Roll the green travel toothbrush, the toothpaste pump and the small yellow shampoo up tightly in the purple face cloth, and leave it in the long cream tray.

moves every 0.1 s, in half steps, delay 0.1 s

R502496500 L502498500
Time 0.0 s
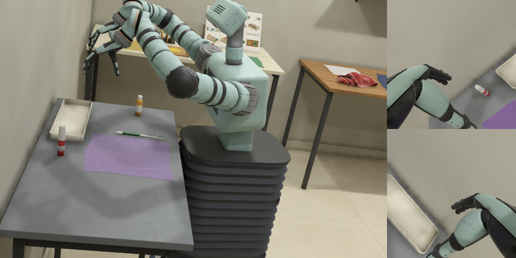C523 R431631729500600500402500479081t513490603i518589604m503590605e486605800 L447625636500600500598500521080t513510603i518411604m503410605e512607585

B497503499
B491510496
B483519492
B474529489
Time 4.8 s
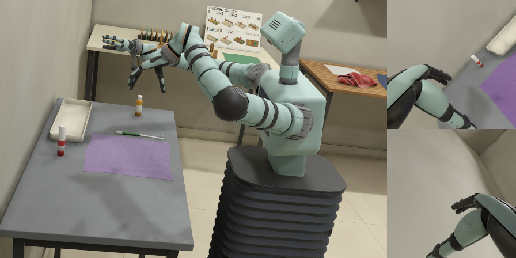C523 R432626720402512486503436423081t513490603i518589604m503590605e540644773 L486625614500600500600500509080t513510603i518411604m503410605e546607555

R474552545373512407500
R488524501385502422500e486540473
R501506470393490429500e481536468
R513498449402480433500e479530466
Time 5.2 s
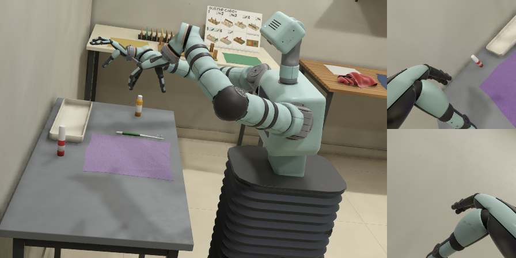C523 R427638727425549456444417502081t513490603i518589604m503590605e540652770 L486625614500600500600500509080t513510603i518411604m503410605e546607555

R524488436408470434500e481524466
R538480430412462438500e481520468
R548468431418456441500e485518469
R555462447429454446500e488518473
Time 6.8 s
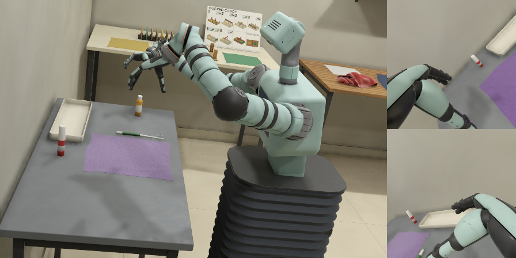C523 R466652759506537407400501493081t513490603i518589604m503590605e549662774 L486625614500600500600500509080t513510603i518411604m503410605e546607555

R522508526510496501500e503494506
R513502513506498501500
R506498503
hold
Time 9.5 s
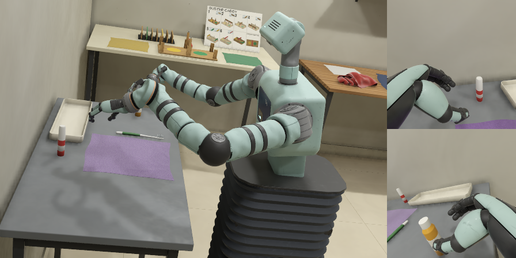C523 R470685760508542410400500491050t513508605i518571605m504571605e554675769 L451659618465579550587509548046t513489605i518430606m504430605e541643556

L450552504528482518500
R504496498 L450552506530482515500
L450552506530482515500
L451552508528482516500
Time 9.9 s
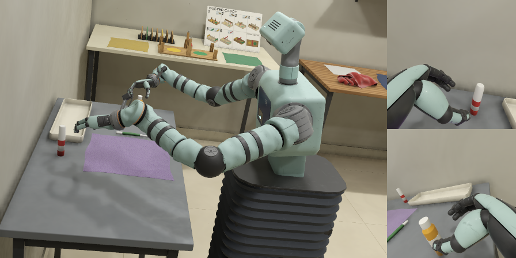C523 R470685760508542410400500491051t513508605i518571606m504571605e554675770 L439670619450562560580506560048t513491605i518430606m504430605e540656564

L453548510526484516500
L463538511521486512500
L477524508515490509500
L490508505
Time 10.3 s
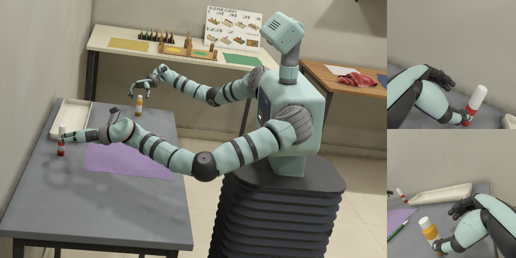C523 R470685760508542410400500491051t513508605i518571606m504571605e555675770 L428681622438546564572501569048t513491605i518430606m504430605e539666576

L500500500502498502500
hold
L502496498
R504498496 L500498500
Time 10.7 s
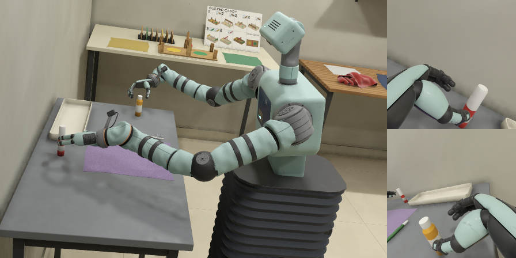C523 R470685760508542410400500491051t513508605i518571606m504571605e555675770 L427682623436542564571500571048t513491605i518430606m504430605e538667579

R507504485 L493504511
R510512473t500503500i500498500m500497500 L484510522t500497500i500502500m500503500
R509516463t500505500i500496500m500495500 L474516528502498500500t500495500i500504500m500505500
R508518457i500495500m500495500 L471518531i500504500m500505500
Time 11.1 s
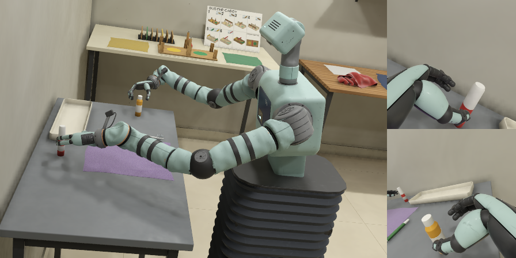C523 R471687757508542410400500491050t513508605i518571606m504571605e556677769 L424684625436542564571500571048t513491605i518430606m504430605e537666583

R507512465t500504500i500495500m500496500 L480512524t500499500i500501500m500501500
R506506479i500498500m500499500 L491506513t500495499i500503499m500502499
R505500488t500508499i500495499m500497499 L496500504t500499500i500503500m500502500
Rt500504500i500495500m500495500 L500498502t500493500i500508500m500508500
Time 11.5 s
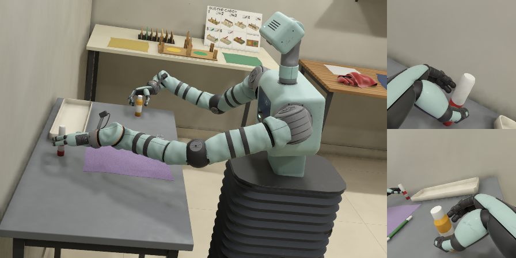C523 R472690750508542410400500491040t513513605i518566606m504566605e559682766 L419688631435542564570500571040t513487604i518434605m504434605e533663594

Rt500508500i500490500m500490500 Lt500490500i500511500m500511500
R502496498t500502500i500496500m500497500 Lt500497500i500502500m500501500
Rt500507499i500496499m500499500 Lt500491498i500505499m500502499
Rt500501500i500498500m500498500 Lt500498500i500504500m500504500
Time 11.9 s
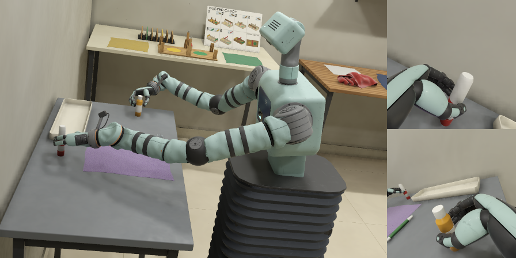C523 R472690750508542410400500491026t513520605i518558605m504558605e559682766 L419688631435542564570500571023t513479604i518443605m504443605e533663595

Rt500503500i500496500m500495500 Lt500497500i500505500m500505500
Rt500498500i500501500 L504494498t500504501i500499501
R504486498t500501500i500499500m499500500 L504484498t500497500i500501500m500499500
R504472498t500508498i500496499m500500499 L506472497t501490497i500505498m500500499
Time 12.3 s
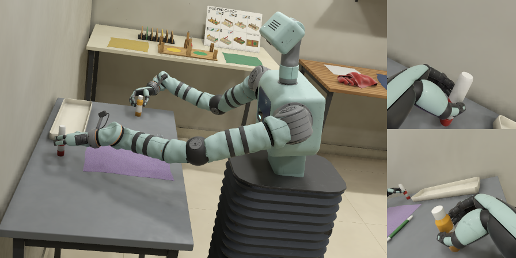C523 R472690750508542410400500491023t513520605i518556605m504556605e559682766 L419688631435542564570500572021t513478604i518445606m504445605e533663595

R502458498t501515497i500492498m500498499 L506458497t501484496i500511497m500504499e495482486
R502452498t501515496i500491497m501496498 L504452500m500506498
R504466498m500495498 L504466498t501490498i499509498
R504486498t502513496i499490497m500494498 Lt501492498i499506498m500504499
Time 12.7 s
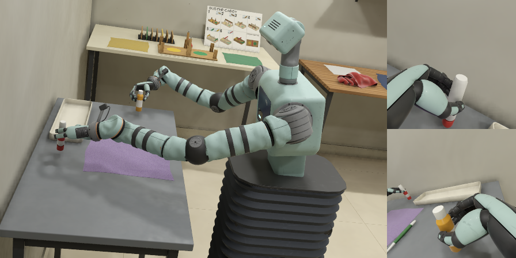C523 R472683750508542410400500491021t513523604i518556605m503557605e559680768 L419680631435542563570500572017t513475604i518446605m503445605e532660592

hold
Lm500503499
hold
hold
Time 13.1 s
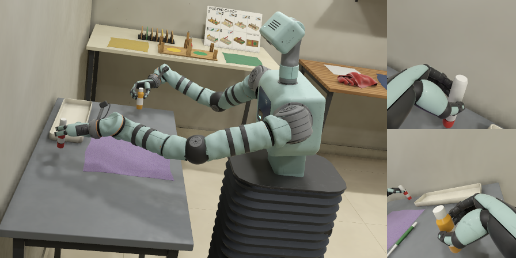C523 R472682750508542410400500491021t513523604i517556605m503556605e559680769 L419679631435542564570500572017t513476604i518446605m503445605e532660591

L506494497
L508492495
hold
hold
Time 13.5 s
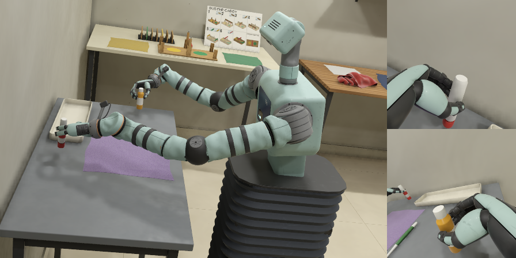C523 R472682750508542410400500491021t513523604i517556605m503556605e559680769 L419679631435542564570500572017t513476604i518446605m503445605e532660591

hold
R503492488506500501500e495504492
R505488471514500501500
R510486453524500502500 L504494498
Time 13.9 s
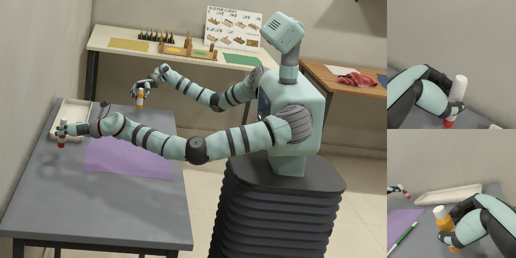C523 R472681748508545411400500491021t513523604i517556605m503556605e559680768 L419679631435542564570500572017t513476604i518446605m503445605e533660591

R513486439530500503500
R512488431535500505500
R511492427535500505500e495502494
R509494427535500505500e487500493
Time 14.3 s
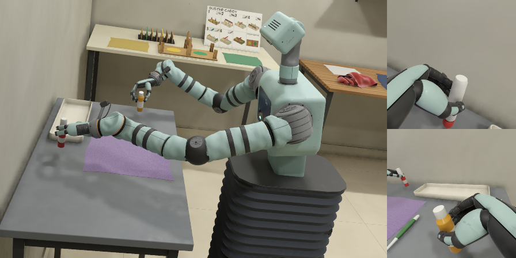C523 R474680735507565425400500491021t513523604i517556605m503556605e562681769 L419679631435542564570500572017t513476604i518446605m503445605e532660591

R510496429534500503500e481494494
R512496429534500503500e477490492
R511496427537498505500e471488489
R511500427537498505500e462486483
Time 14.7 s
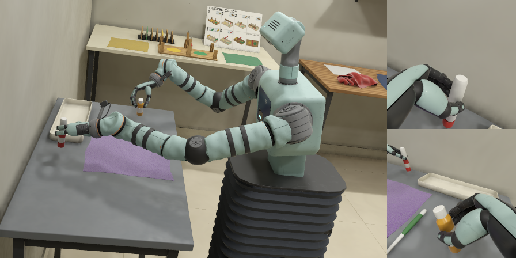C523 R475681720505583445400500491021t513523604i517556605m503556605e559680768 L419679631435542564570500572017t513476604i518446605m503445605e532660591

R512500429534500503500e458486480
R511500427534500503500e451484472
R511502427534500503500e449484464
R511504427537500505500e446484455
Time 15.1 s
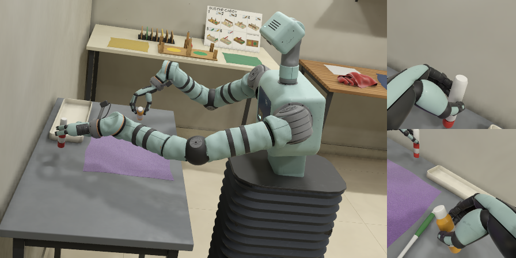C523 R477683704503595469400500491021t513523604i517556605m503556605e550677764 L419679631435542564570500572017t513476604i518446605m503445605e532660591

R513504426537498505500
R511506427534498503500
R511508427534500503500
R511508427534500503500
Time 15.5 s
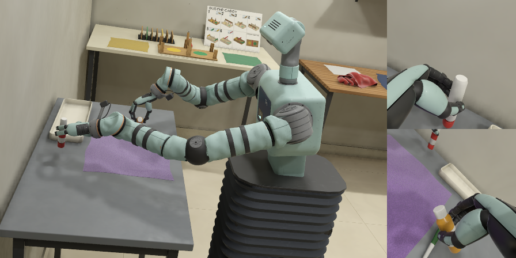C523 R479685689501600496400500491021t513523604i517556605m503556605e538673753 L419679631435542564570500572017t513476604i518446605m503445605e532660591

R512510429535500505500
R512514429537500505500
R512516431536500503500
R512522435532498503500
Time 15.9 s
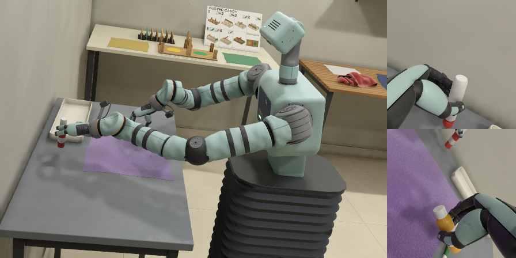C523 R480689675498597524400500491021t513523604i517556605m503556605e528671735 L419679631435542564570500572017t513476604i518446605m503445605e533660591

R513530441528498503500t500514496m500496499
R510534457518500504500
R506532475510500503500
R505524491 L504496502
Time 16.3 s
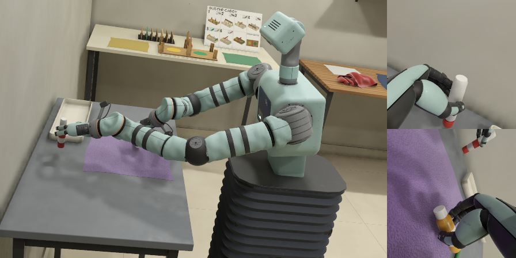C523 R481696664496591541400500491021t513523604i517556605m503556605e526671719 L419679631435542564570499572017t513476604i518446605m503445605e533660591

R504514500t501510497i500493498m500497499
R504508502t500504500i500498500m500499500
Rt500499500i500501500m500501500 L506496501498500500500
Rt500499500i500501500 L512492501494502499500
